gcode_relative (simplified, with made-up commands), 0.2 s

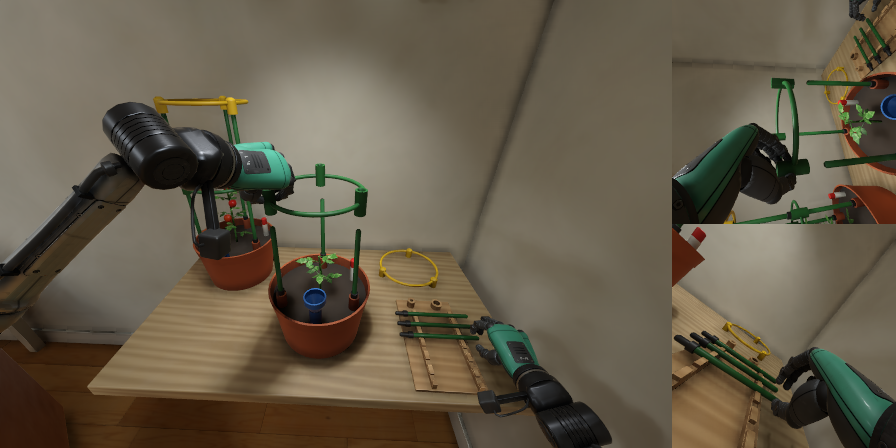R 516 -379 59, 62 -8 -78, 78 -10 62, 20, tips 15 30 124, 23 65 125, 7 64 126, -10 40 66, -21 40 59. L 589 85 405, 73 20 -65, -38 91 -14, 16, tips 16 -32 124, 21 -63 125, 4 -63 125, -12 -58 122, -27 -59 109. Base. Head -4 19. Camera 174 -7 575, 87 -7 -49, -7 -100 1

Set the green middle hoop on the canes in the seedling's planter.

T1 G91 G1 X0.0 Y0.0 Z0.0 A0.0 B0.0 C0.0 S19.6
T2 G91 G1 X-1.0 Y0.1 Z-15.8 A0.2 B1.4 C-1.3 S1.7
